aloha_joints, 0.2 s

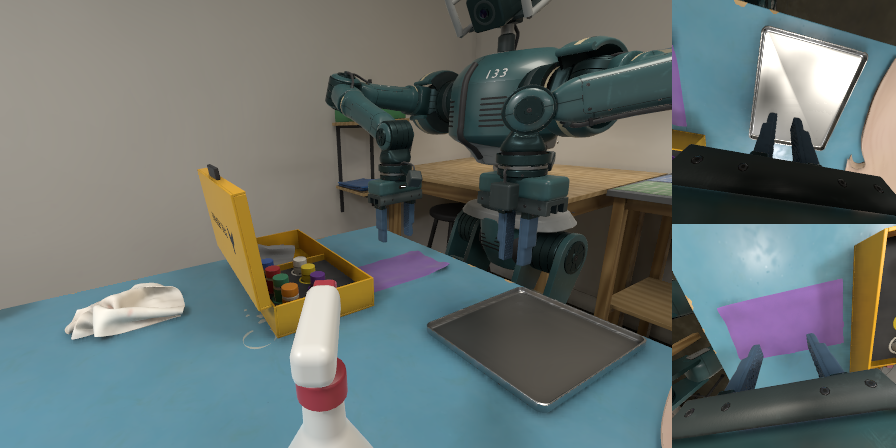R joints 99 3 -111 96 -83 68 -6, 381 52 90, 0 0 -100, 100 9 0, 60. L joints 111 77 -120 126 -92 80 -129, 350 325 126, 0 1 -100, -5 100 1, 20. Torso joints 450. Base. Camera 792 669 338, -38 -88 -29, -91 41 -6
[1.938, 1.341, -2.087, 2.191, -1.608, 1.403, -2.257, 0.18, 1.725, 0.061, -1.946, 1.675, -1.449, 1.190, -0.098, 0.54, 0.450, 0.000, 0.000, 0.000]

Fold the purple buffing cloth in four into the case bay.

[1.937, 1.341, -2.087, 2.190, -1.608, 1.403, -2.257, 0.18, 1.702, 0.053, -1.964, 1.664, -1.471, 1.172, -0.093, 0.54, 0.450, 0.000, 0.000, 0.000]
